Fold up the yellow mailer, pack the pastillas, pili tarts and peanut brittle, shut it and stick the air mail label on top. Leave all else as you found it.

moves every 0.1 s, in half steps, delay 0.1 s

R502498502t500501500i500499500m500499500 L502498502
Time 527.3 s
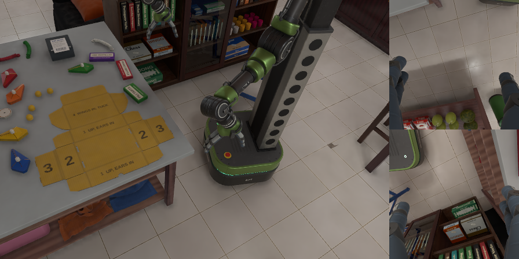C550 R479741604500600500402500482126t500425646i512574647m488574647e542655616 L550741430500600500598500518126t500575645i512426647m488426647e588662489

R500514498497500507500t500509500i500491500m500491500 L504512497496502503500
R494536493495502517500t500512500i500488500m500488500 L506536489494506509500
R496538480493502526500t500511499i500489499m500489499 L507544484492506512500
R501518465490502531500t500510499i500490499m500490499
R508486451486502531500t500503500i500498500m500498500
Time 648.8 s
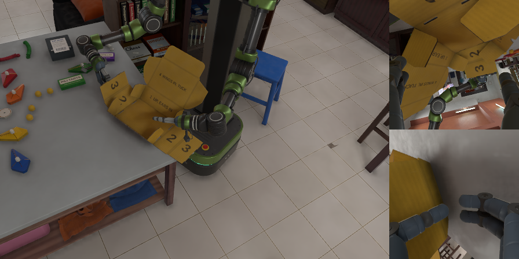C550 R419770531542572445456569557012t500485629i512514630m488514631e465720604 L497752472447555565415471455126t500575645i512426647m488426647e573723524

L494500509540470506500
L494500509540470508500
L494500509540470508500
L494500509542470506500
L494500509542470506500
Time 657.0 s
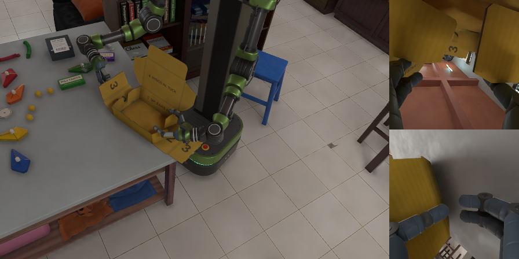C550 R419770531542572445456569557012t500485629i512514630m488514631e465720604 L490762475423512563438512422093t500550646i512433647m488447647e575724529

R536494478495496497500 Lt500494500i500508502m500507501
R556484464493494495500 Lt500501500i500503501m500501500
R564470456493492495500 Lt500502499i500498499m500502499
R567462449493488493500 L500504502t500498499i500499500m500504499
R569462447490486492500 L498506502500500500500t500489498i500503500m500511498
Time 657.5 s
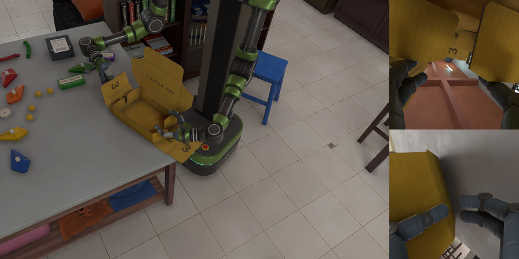C550 R425768527545570444456572554013t500485629i512514630m488514631e468721604 L490762475423512563438513422080t500544646i512439649m488454647e575724528

R570468445490482490500 L496508503t500482497i500511502m500516498
R572478442487480488500 L495508505t500474494i500517502m500522497
R560486453490482490500 L495508507i500515502
R541492469 L497508507t500493498i500506500m500506499
L497506507t500503501i500502500m500498500
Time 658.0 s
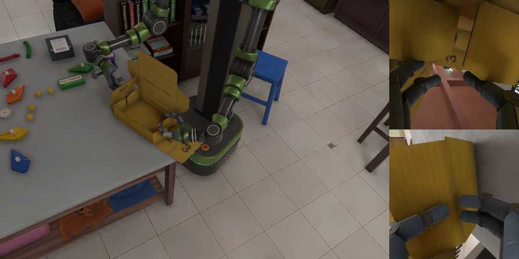C550 R439762516556563446455578544012t500485629i512514630m488514631e470721600 L489763475423512563438513423035t500517640i512452650m488478644e574724528

Rt500499501 L497506507498500502500t500512504i500505499m500491502
Lt500519505i500509498m500486503
Lt500519504i500509497m500487502
Rt500498501 L500508502t500517502i500508497
Lt500513501i500505498
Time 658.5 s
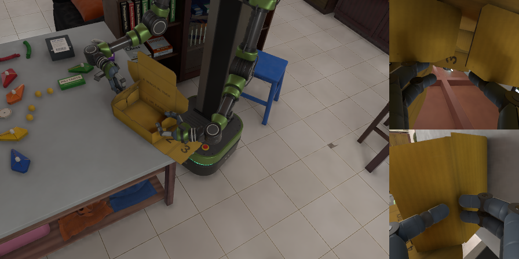C550 R441762515557562446455579543012t500485629i512514630m488514631e470721600 L488763476423512563438512422053t500532645i512459648m488466647e574724528

Lt500511500
Li500504499
hold
hold
Lt500502500i500502500m500501500
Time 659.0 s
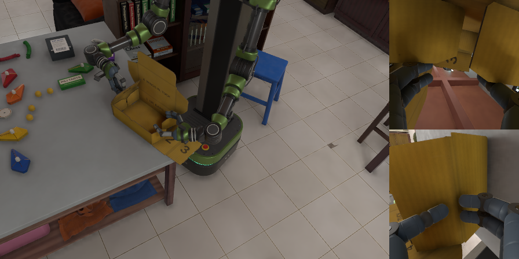C550 R441762515557562446455579543013t500484629i512514630m488514631e470721600 L488763476423512563438511422063t500542645i512462646m488462647e574724528

R500502498 Lt500495500i500504501m500504500
Lt500490499i500506500m500507499
Lt500489499i500508500m500507499
Lt500494499i500505500m500502500
Lt500499500i500503500m500498500
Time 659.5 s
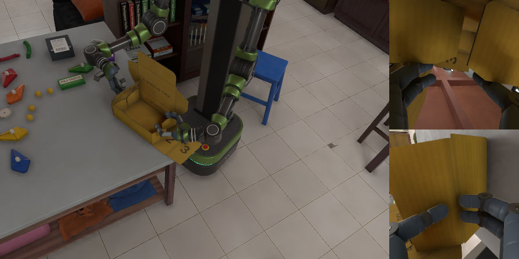C550 R440762515557562446455579542013t500484630i512514630m488514631e470720599 L488763476423512563438512422051t500534645i512463646m488468646e574724528

Lt500503500i500501500m500497500
Lt500504500m500496500
R504500497498500498500 Lt500504501i500500501
R507506494493498493500 L500508502
R511512492487496486500t500500501 L500508500t500504501m500498501
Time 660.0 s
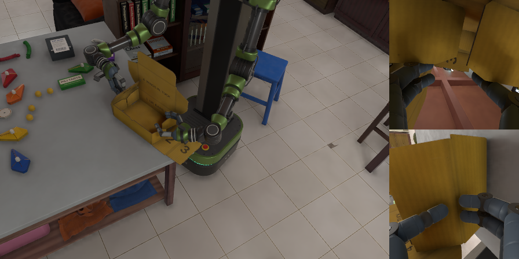C550 R441762515558561446456579542013t500484630i512514630m488514631e470720599 L488763476423512563438512423054t500535645i512463647m488464646e574724528

R512516491484494483500 L498508498i500500499
R514516489481492479500 Lt500504500i500500499
R512514491481492479500t500501500 Lt500505500i500501500
R512510491484492481500
R509508494489496486500 L500508500t500506501
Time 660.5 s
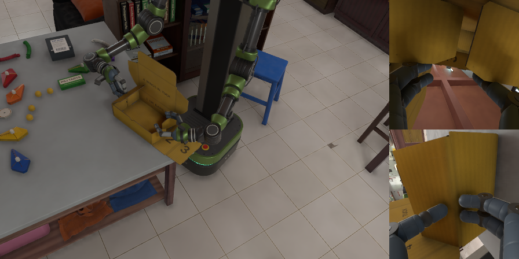C550 R442764513566549443463587533014t500483630i512514630m488514631e465718596 L488763475423512563438512422056t500535645i512461646m488463647e574723528

Rt500502499 Lt500506500
Lt500506500i500503500
R504502499t500503499m500501501 Lt500506500i500504500
Rt500503499
Li500504500
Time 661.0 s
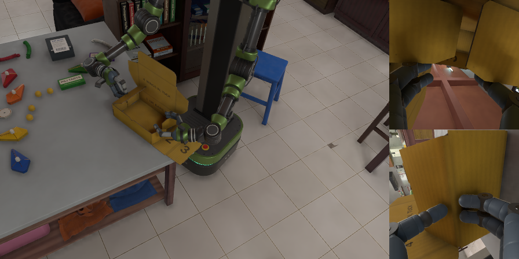C550 R443764513569542442468591527014t500483630i512514630m488514630e461716593 L488763475423512563438512422059t500538645i512461647m488463647e574723528

R504504499 Li500504500
R504510499t500503498 Lt500505500i500505500
R506518499
R506524499500498502500 Li500505500
R505528497503498504500m500502501
R505528497505498505500t500506498 Li500505500
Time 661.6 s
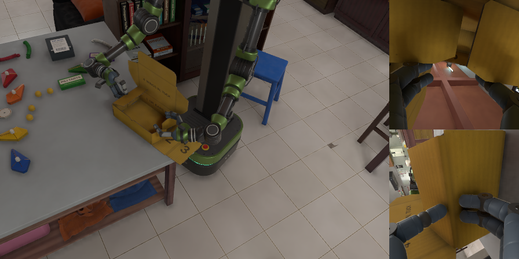C550 R443766513569542442468591527016t500481630i512514630m488514630e460715592 L488763475423512563438512422060t500539645i512462647m488463647e574723527

R505526497505500505500t500505498i500499500m500499501
Rt500507497i500498499m500497499
Lt500503501
R505516497504500501500
Rt500509497 Lt500502500
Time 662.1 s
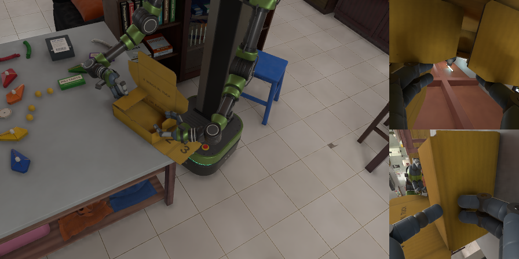C550 R443767513569544442466590528018t500477630i512513629m488512629e459714592 L488763476423512563438512422061t500540646i512463647m488463647e574723527

Lt500501500
hold
R507516496
R507522496505500503500
R507526496507500505500
R509522496513500514500t500506498i500503501m500503501 Li500504499
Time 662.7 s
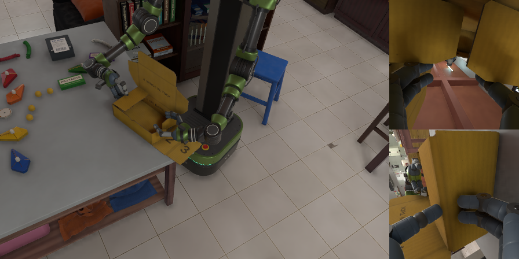C550 R443768512568545443465589528019t500476630i512513629m488512629e460715592 L488763476423512563438512422060t500539646i512463647m488463647e574723527

R513514493521500520500t500503499i500507501m500508501 Lt500501499
R514504491526500525500t500501499i500510501m500511501
R514498491528500529500m500509501
R512490491527502531500m500506501 Li500503500
R512490491527500531500t500503500i500503501
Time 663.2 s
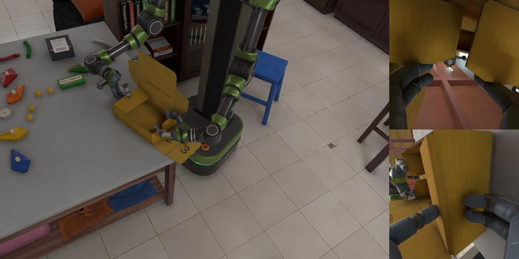C550 R444769512561561449453579539031t500474629i512522630m488522630e466718595 L488763475423512563438512422058t500537645i512463646m488463647e574723527

R511498494527500533500m500502500
R509510494530500535500i500497499m500497499 Lt500504501
R509522494532500538500t500502499i500494498m500495498
R507526496532500538500 Lt500504501
R507528496532500538500i500497499m500497500
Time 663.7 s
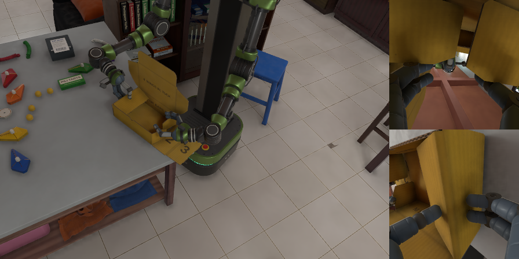C550 R445770511543583464436556553028t500477628i512522629m488521629e473721597 L488763475423512563438512422059t500539646i512463646m488463647e574723527

R507530496532500538500m500499501
R507528496532500538500i500499501
R507528496532500538500 Li500503501
R507526496532500538500
R505524497530500537500t500501500
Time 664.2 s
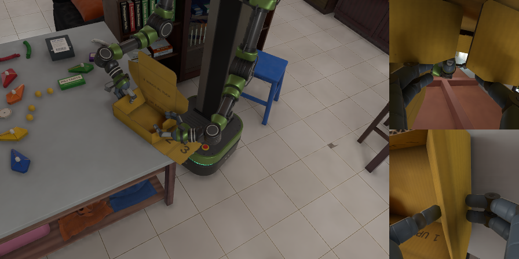C550 R446775511521596483426527562028t500476628i512522630m488522630e478722596 L488763475423512563438512422059t500539646i512463647m488463647e574723527

Li500503500
R502510500511500516500t500502500i500497499m500497499
R498506502t500503499i500496499m500496499
R495504505503500505500t500505499i500495499m500495499 Lt500502500
R493502507i500494499m500495499
